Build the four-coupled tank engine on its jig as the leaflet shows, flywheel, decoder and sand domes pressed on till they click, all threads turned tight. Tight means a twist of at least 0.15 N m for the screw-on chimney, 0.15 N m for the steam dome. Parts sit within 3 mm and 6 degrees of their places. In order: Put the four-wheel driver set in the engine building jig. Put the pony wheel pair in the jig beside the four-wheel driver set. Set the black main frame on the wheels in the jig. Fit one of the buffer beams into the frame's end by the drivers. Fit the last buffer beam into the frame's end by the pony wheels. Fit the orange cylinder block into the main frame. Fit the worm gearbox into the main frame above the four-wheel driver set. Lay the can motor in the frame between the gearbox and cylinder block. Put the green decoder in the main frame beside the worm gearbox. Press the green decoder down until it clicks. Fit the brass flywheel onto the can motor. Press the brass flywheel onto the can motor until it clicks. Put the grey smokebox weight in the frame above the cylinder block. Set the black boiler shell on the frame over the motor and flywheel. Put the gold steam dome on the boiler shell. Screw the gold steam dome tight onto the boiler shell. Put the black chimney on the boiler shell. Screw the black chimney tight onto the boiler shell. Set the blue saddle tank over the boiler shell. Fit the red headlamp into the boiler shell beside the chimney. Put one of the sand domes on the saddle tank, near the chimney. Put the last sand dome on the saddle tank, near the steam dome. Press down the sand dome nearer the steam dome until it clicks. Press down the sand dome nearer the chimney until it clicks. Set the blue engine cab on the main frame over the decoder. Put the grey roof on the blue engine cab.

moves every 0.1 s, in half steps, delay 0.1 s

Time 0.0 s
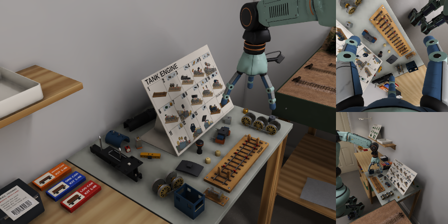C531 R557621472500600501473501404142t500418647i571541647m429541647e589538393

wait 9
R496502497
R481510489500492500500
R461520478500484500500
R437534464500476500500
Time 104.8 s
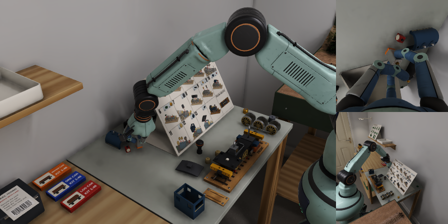C531 R466670486479593530471464589025t500528604i516505643m484505644e548560450

R535446428458526526500
R554456437454526521500
R576468463453524519500
R595474490453524517500
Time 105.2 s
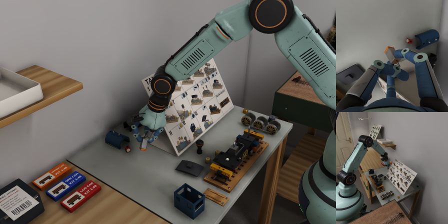C531 R477660472466594505493492599025t500528604i516505643m484505644e562545449

R609474500451524515500
R619472500448522512500
R624470496448522510500
R624470494448522506500
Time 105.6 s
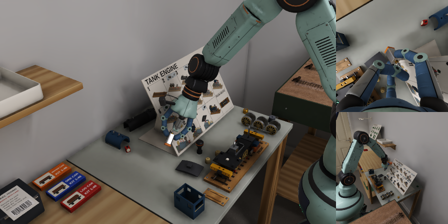C531 R502654471455587479509529595025t500528604i516505643m484505644e579535452

R625472492449520504500
R623474492447518502500
R625474492443516500500
R625478492442514497500
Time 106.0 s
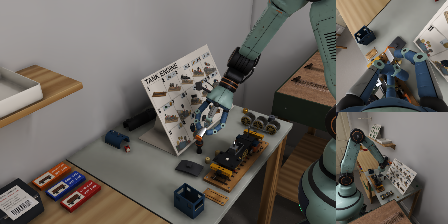C531 R529648469447572455520563575025t500528604i516505643m484505644e589532455

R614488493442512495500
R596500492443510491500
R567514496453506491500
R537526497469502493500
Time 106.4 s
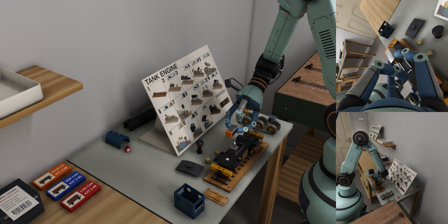C531 R551648467445551433529586541025t500528604i516505643m484505644e591537469

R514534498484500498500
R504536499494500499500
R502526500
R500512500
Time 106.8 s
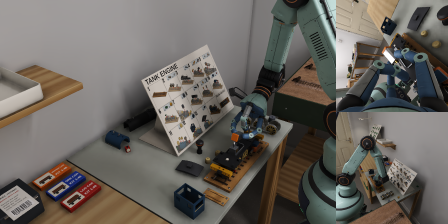C531 R552654467445547431530588537025t500528604i516505643m484505644e588543479

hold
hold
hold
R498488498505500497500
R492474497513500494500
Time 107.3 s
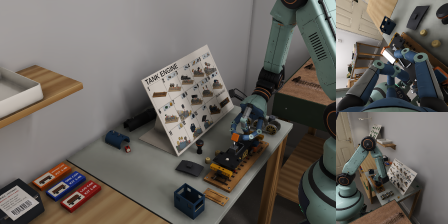C531 R552654467446548431530588538025t500528604i516505643m484505644e589541477

R476470496530502488500
R460474494547502481500
R440490493558502474500
R426506493563500471500
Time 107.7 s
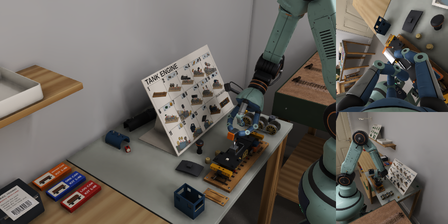C531 R545649467452571448540571559025t500528604i516505643m484505644e593530453

R418520494563500471500
R414528491561500471500
R420528492553500473500
R426526493543498480500
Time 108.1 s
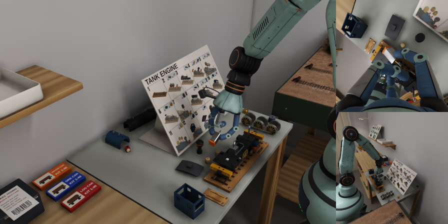C531 R528654466471595486551528582025t500528604i516505643m484505644e592529443

R434526492539498482500
R434528492540500478500
R422530492544500474500
R412532495549498471500
